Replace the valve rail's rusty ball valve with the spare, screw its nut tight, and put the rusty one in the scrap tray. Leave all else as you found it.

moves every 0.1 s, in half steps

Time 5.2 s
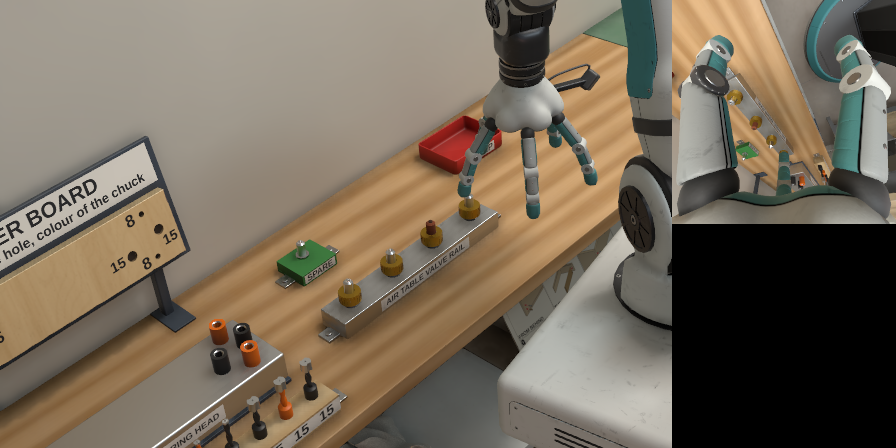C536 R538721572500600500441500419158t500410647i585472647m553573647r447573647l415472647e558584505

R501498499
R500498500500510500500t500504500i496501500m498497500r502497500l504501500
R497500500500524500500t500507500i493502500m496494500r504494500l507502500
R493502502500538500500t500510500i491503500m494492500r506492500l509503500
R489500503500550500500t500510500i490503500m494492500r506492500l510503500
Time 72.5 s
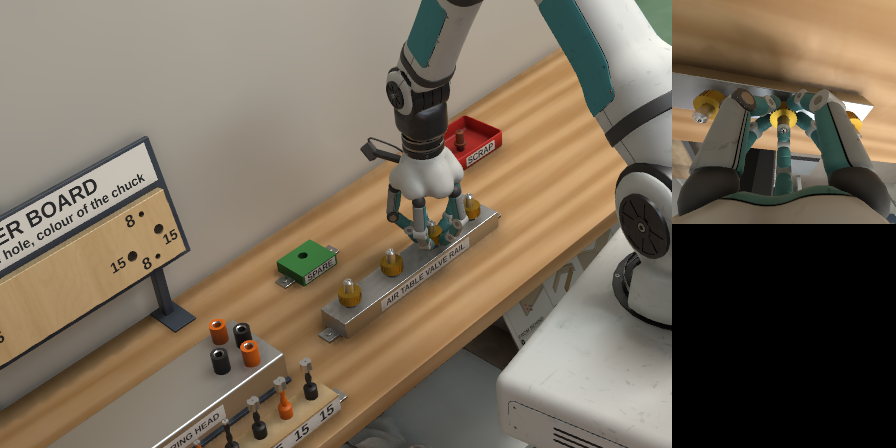C536 R504751582500600500600500491026t500479646i519493646m513516646r487517646l479494646e535606529

R503498497500606500500
R503498497500602500500
R503498497500566500500
hold
Rt500514493i484507491r513485489l519504490
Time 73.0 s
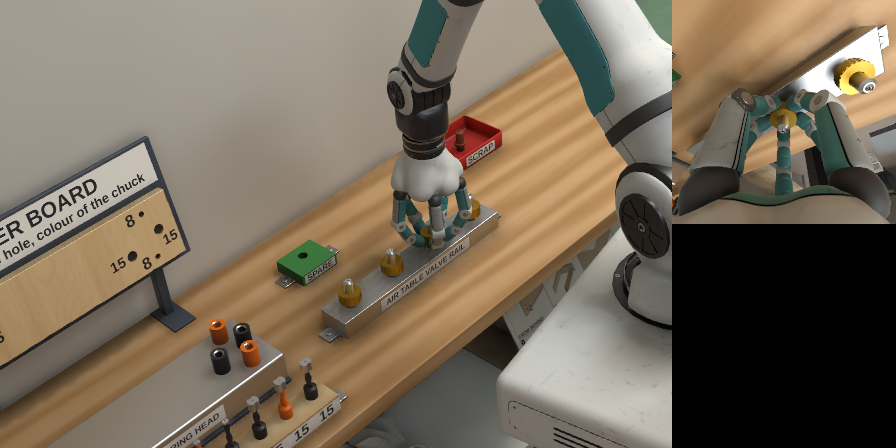C536 R504751582500600500571500429026t500479646i519493646m513516646r487517646l479494646e535606529

R501496499500500500500
Rt500511494i487506493m488488491r510487492l516504492
Rt500504498i495502497m495495497r504495497l506501497
R501498499500498500500t500499500i500500499m500501500r499500500l500499500
R501498499500496500500i501500500
R501498499500494500500t500499500m500501500r500501500l499500500
R501498499500482500500i501500500m500500499r500501500
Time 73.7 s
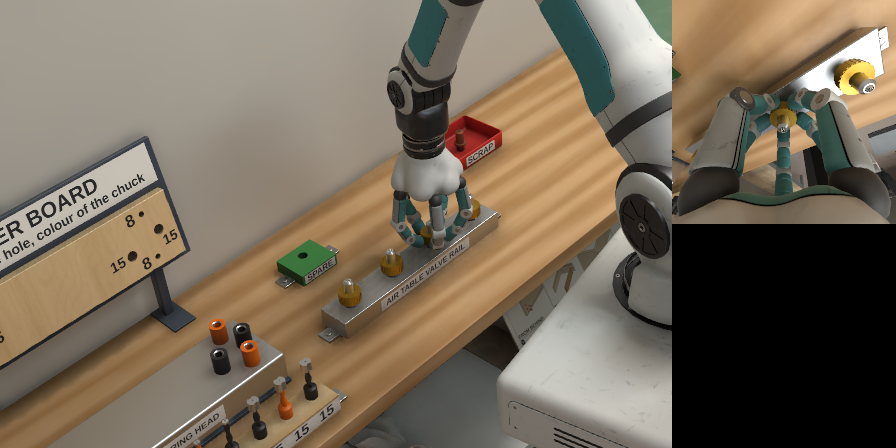C536 R504751582500600500572500430029t500477647i520492646m514517647r486518647l477493647e535606529

R501498499500464500500t500498499i502499499m501502499r499502499l498500499
R501498499500436500500t500497499i503499499m502502499r498503499l497499499
R501498499500412500500t500497499i502499500m502502500
R501498499500402500500t500498500r499501500l499500500
R501498499500398500500i502500501m501502501r500501501l500500501
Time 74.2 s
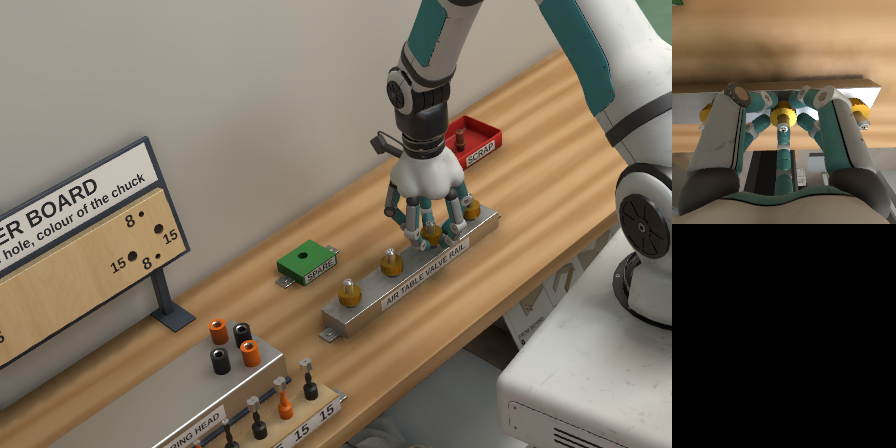C536 R504751582500600500599500488036t500474646i523492646m516519646r484521646l475493646e535606529

R501498499500398500500t500500501l500499501
R501498499500398500500
R500498500500398500500i501500500m500501500
R500498500500398500500i501500500m500501500
R501500499500398500500t500499500
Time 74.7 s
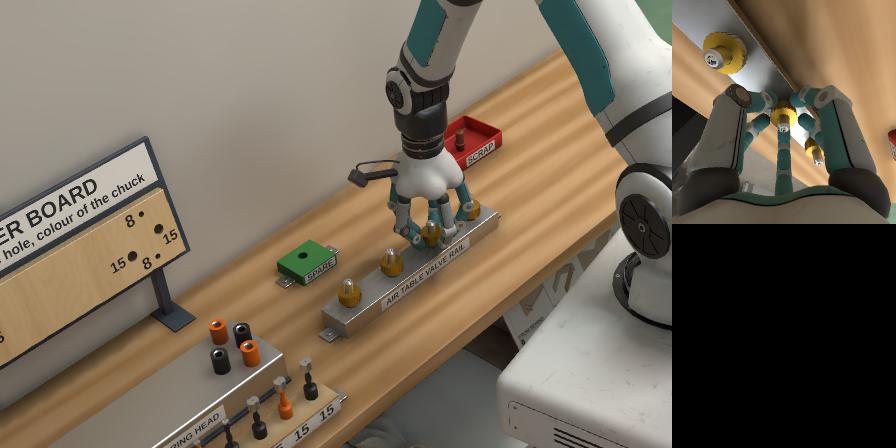C536 R504751582500600500573500568037t500474647i525492646m516521647r484522647l475492647e535606529

R501500499499398501500
R501498499499398501500
R503498500500398500500
R503498500500398500500
R501498499500398500500
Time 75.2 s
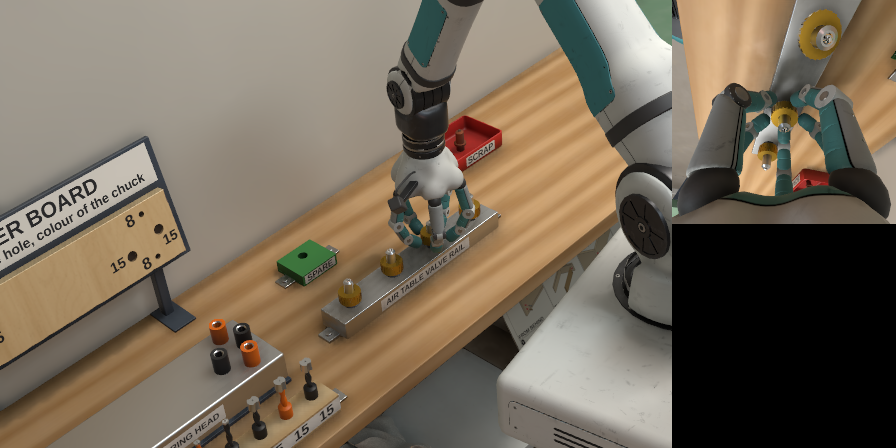C536 R504751582500600500475500597038t500473647i525492646m516522647r484522647l475492647e535606529

R501498499500400500500
R501498499500400500500
R501498499500398500500
R501498499500398500500
R501498499500398500500
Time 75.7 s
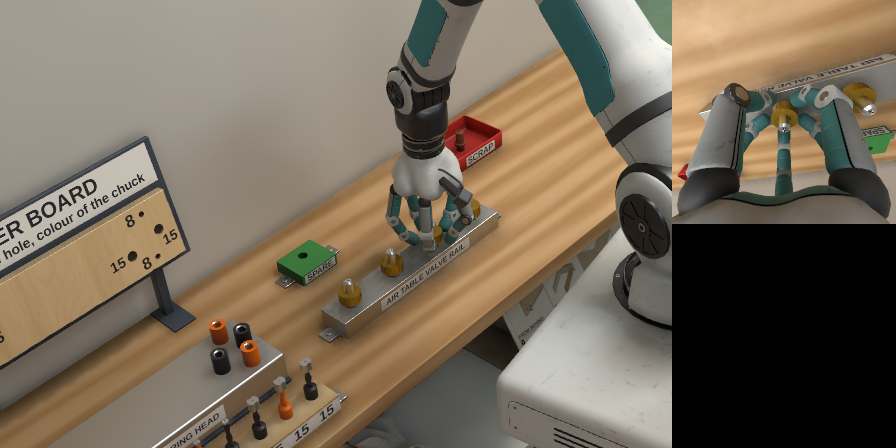C536 R504751582500600500406500535038t500473647i525492646m516522647r484522647l475492647e535606529

R501498499500398500500
R501498499500398500500
R501498499500398500500
R501498499500398500500
R501498499500400500500
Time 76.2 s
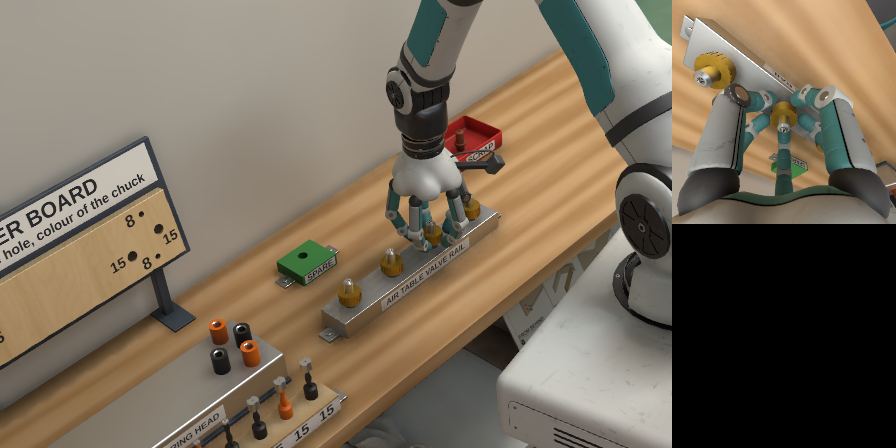C536 R504751582500600500413500451038t500473647i525492646m516522647r484522647l475492647e535606529

R501500499500428500500
R501500499500470500500
hold
hold
Rt500502500i499501500m498498500r501498500l502501500
Rt500505500i496501500m497496500r503496500l505502500
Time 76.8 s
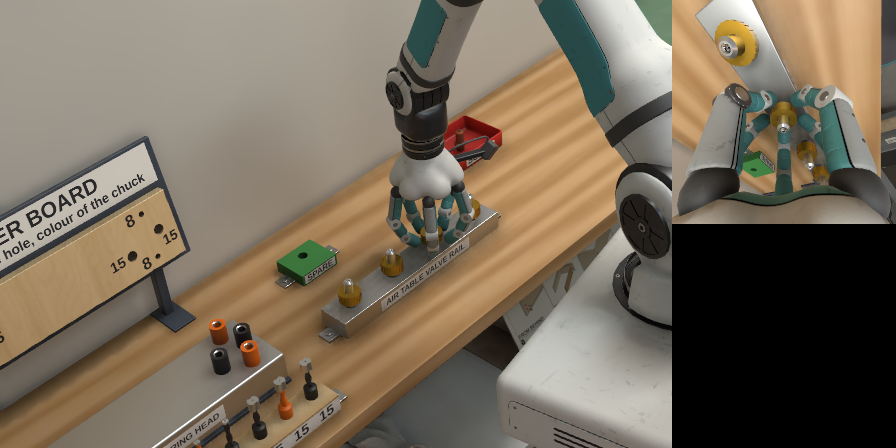C536 R504751581501600500440500420036t500474647i525492646m515521647r485521647l475492647e535606529

Rt500505500m497496500r503496500
R500498500501502501500t500505500i496501500m497496500r503496500l505502500
R501498499501506501500t500505500i496501500m497496500r500499500l501500500
R503498500500512500500t500500499i496502501m499500500
R501498499500528500500t500504498i496502498m496495497r504494497l506502497
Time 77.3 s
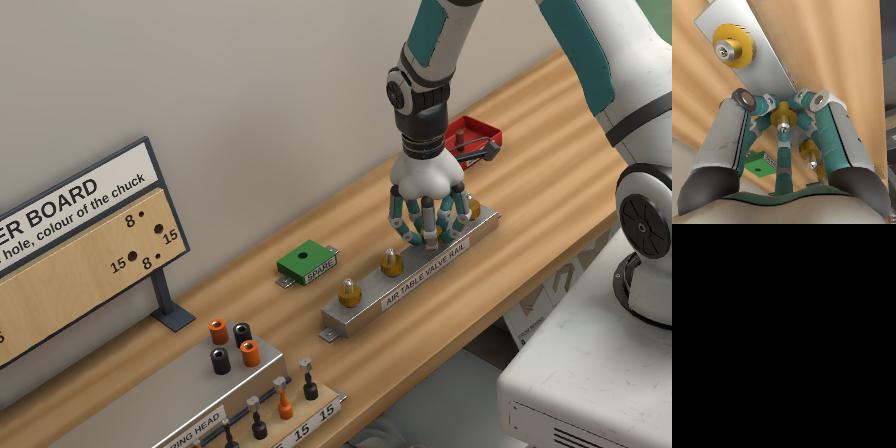C536 R504751582500600500434500425030t500478647i520493647m514518648r486519647l478493647e535606529

R501498499500550500500t500509495i490504494m492490493r509488493l514504493
R501498499500574500500t500511495i488504492m490488492r510486492l516505492
R501498499500594500500
R501498499500604500500i488505493m489488492r509486492l516504492
R501498499500606500500t500512494i485506491m487486490r511484490l519505490
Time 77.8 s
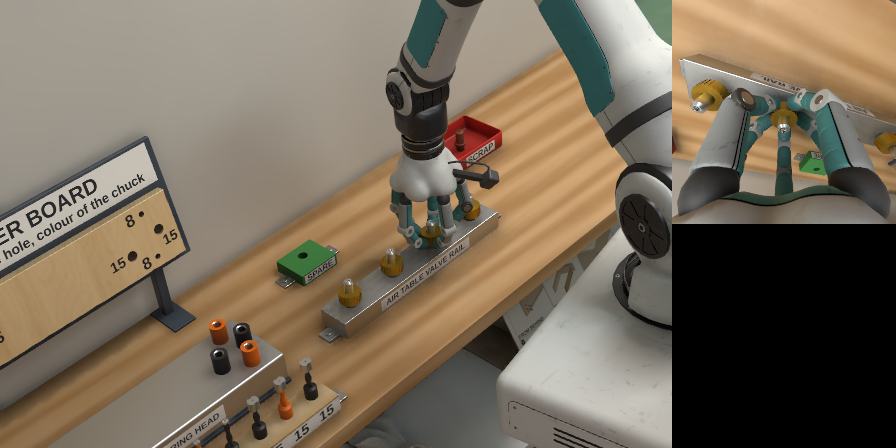C536 R504751581500600500400500495026t500479646i519493646m513516646r488517647l480494646e535606529

R501498499500606500500t500513493i484507490m486485488r512483488l520505488
R503498500500604500500
R503498500501604501500m486485489l520505489
R503496500501606501500
R503496500500606500500
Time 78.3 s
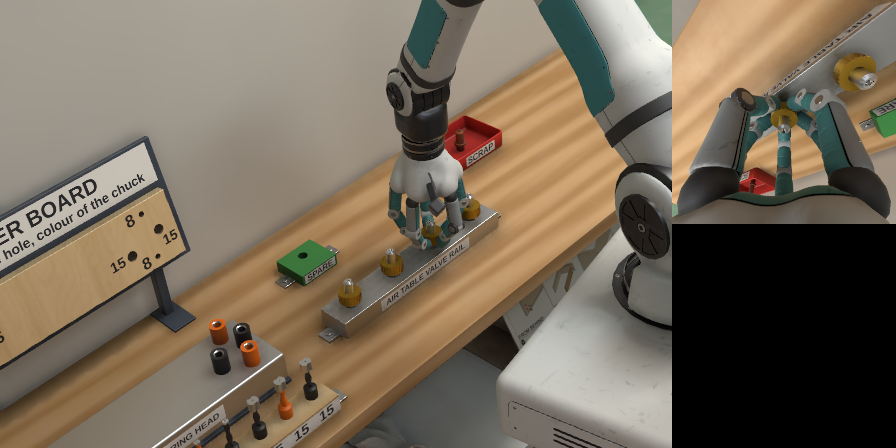C536 R504751581500600500442500581026t500480646i519493646m514516646r488517646l480494646e535606529

R503496500499606501500m485486489r511483489l520504489
R503496500500606500500
R503496500500604500500
R503498500500604500500
R503496500500606500500
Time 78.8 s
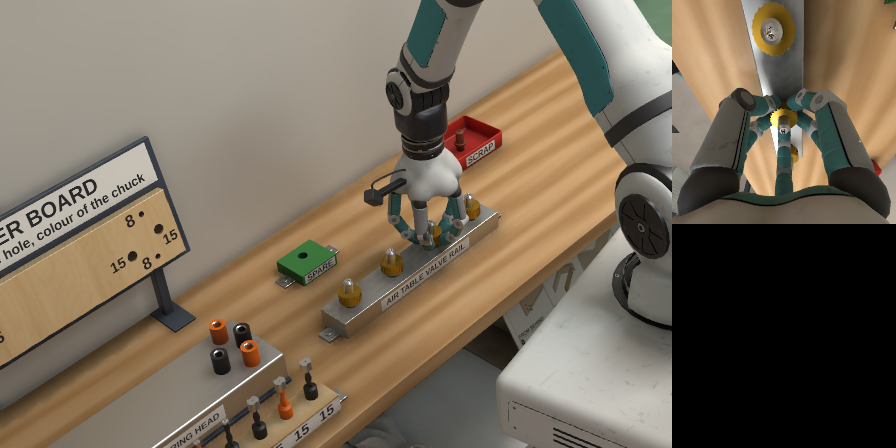C536 R504751582500600500536500593026t500479646i519493646m513516646r488517646l480494646e535607529

R503496500500606500500
R503498500501606501500m484487489
R503496500501606501500
R503496500500604500500
R503498500500604500500
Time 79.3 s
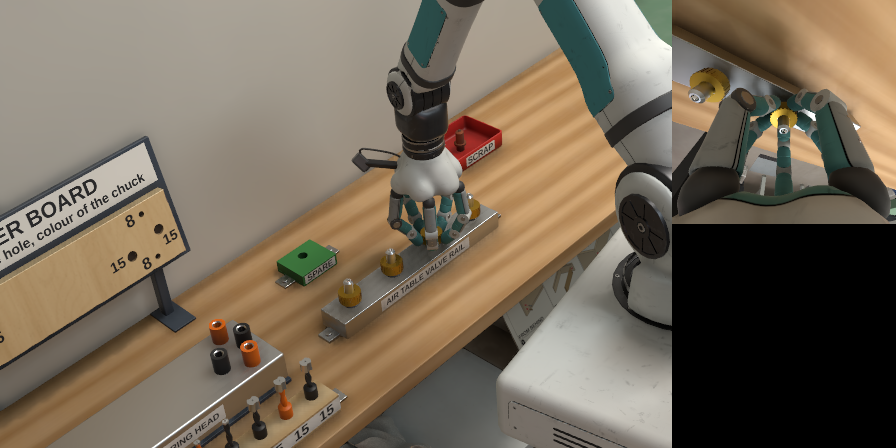C536 R504751582500600500598500520026t500479646i519493646m513517646r487517646l480494646e535607529

R503496497500606500500
R503496497500606500500
R503498497500606500500
R503496497500600500500
R501496499500564500500
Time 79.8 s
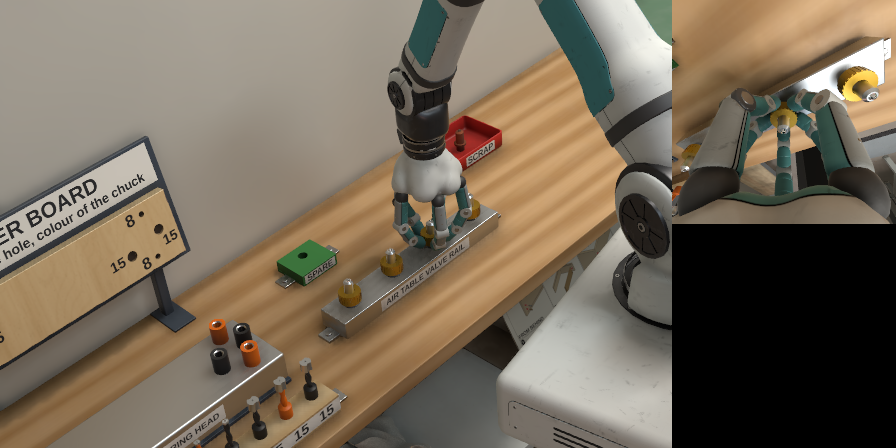C536 R504751582499600500574500433026t500479646i519494646m513517646r487517646l480493646e535606529

R501496499501524499500
hold
R501496499500500500500
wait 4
Rr513484489l520506489
R501496496
hold
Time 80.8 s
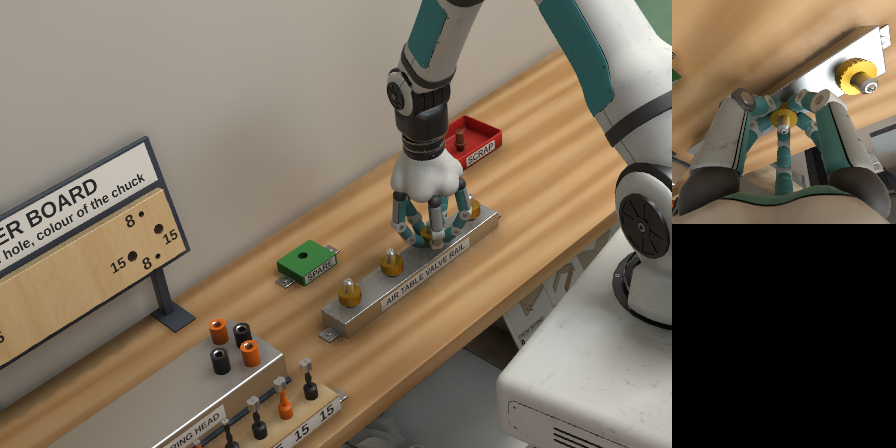C536 R504751582500600500571500429026t500479646i519494646m513517646r487517646l480494646e535606529

hold
Rt500507496i491503495m491492494r507491494l511503494
Rt500501500i499500500m499499500r501499500l501500500
R500496497500498500500t500499500i501500500m500501500r500501500l499500500
R500496497500492500500m500501500r500501500
R501496499500478500500t500500499i500500499m500501499r500500499l500500499
R501498499500462500500t500499499i500500499r499501499l499500499
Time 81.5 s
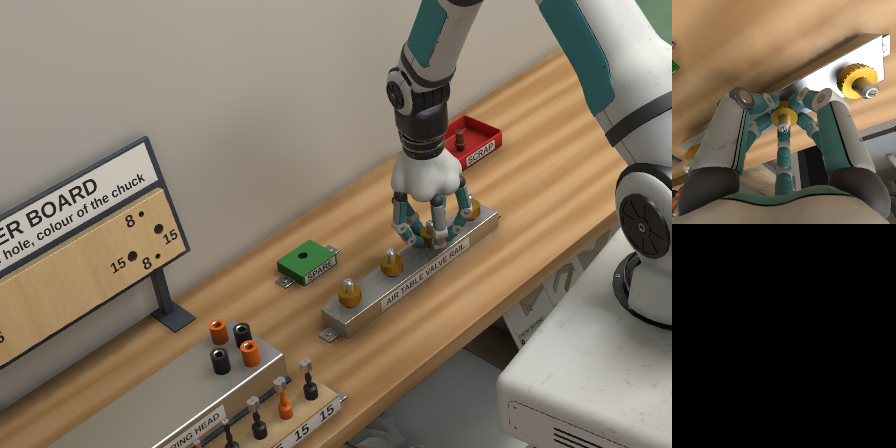C536 R504751582500600500579500438030t500477646i522493646m514519647r486519647l478493647e535606529

R501498499500436500500t500497499i503499499m502503499r498503499l496499499
R501498499500410500500t500496500r498503500l497499500
R501498499500400500500t500498500m502502500
R501498499500398500500i501499501l498499501
R501498499500398500500
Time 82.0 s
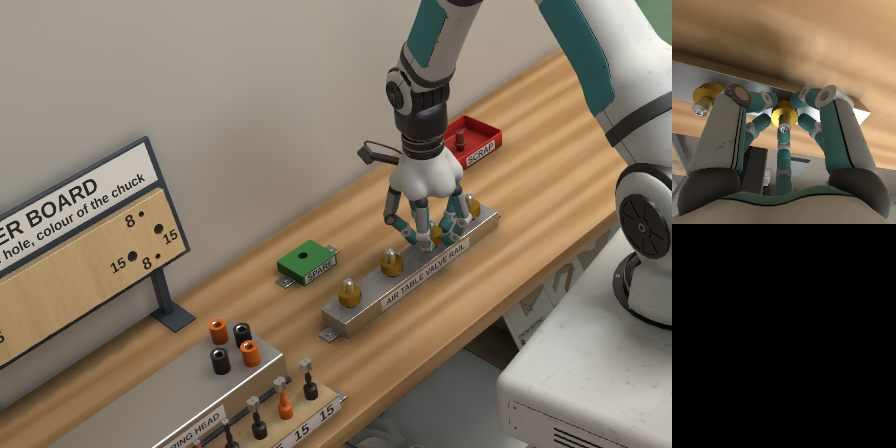C536 R504751581500600500598500519037t500474646i525492646m516521646r484521646l475492646e535606529

R501498499500398500500t500499500i501499501
R501498499500398500500t500499501m500501501
R501498499500398500500
R501498499500398500500
R503500500500398500500
